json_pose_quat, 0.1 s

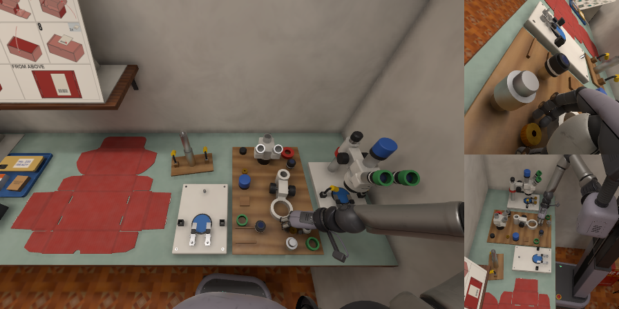R 317 -179 23, 0 0 -100, 25 97 0, 36, tips 13 15 104, 20 64 105, 5 64 105, -8 34 55. Base. Camera 123 4 684, 59 5 -81, 8 -100 0
{"arm": {"position": [0.317, -0.179, 0.023], "rotation": [0.000, 0.128, 0.992, 0.000], "gripper": 0.036, "thumb": [0.013, 0.015, 0.104], "index": [0.020, 0.064, 0.105], "middle": [0.005, 0.064, 0.105], "ring": [-0.008, 0.034, 0.055]}, "base": [0.000, 0.000, 0.000]}

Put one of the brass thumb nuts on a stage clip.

{"arm": {"gripper": 0.028, "thumb": [0.013, 0.019, 0.104], "index": [0.020, 0.060, 0.105], "middle": [0.005, 0.059, 0.105]}}
